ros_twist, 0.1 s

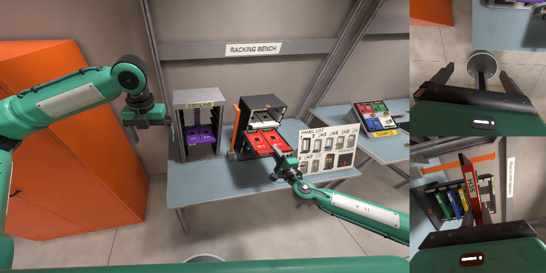R 560 -340 1045, 99 14 0, 0 -1 100, 18. L 475 158 1211, 0 0 -100, 0 -100 0, 110. Base. Camera 138 -4 1529, 73 -2 -68, -3 -100 0

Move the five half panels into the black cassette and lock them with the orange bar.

right_twist: {linear: {x: 0.040, y: -0.198, z: 0.101}, angular: {x: 0.00, y: 0.00, z: 0.00}}
right_gripper: {position: 0.000}
left_twist: {linear: {x: 0.000, y: 0.000, z: 0.000}, angular: {x: 0.00, y: 0.00, z: 0.00}}
left_gripper: {position: 0.110}
cmd_vel: {linear: {x: 0.000, y: 0.000}, angular: {z: 0.00}}
